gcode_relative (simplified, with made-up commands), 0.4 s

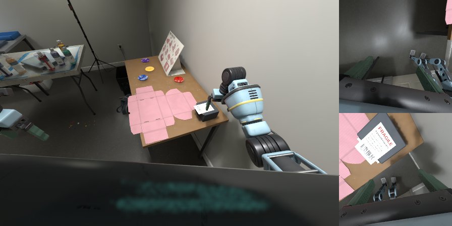R 548 -239 947, 0 0 -100, 0 -100 0, 110. L 262 521 1065, 0 0 -100, 0 -100 0, 110. Base. Camera 85 5 1439, 64 4 -76, 6 -100 0

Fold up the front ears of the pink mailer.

M100 (base) -7.2 68.6 -5.0
